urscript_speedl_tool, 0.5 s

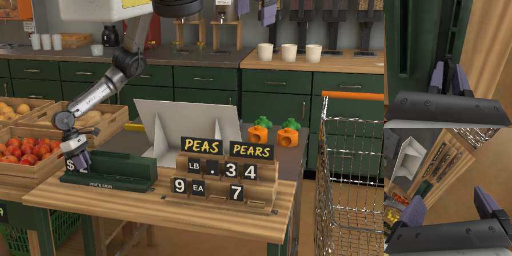R 160 121 1206, 7 96 27, 52 19 -83, 94. L -414 669 1517, 35 93 -12, -31 0 -95, 20. Camera 741, -1 34 94, 100 3 0

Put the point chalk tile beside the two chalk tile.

speedl(in_tool([0.000, 0.000, 0.000, 0.00, 0.00, 0.00]), a=5) # right
rq_move(0) # right
speedl(in_tool([0.040, 0.000, -0.080, 0.00, 0.00, 0.00]), a=5) # left
rq_move(200) # left
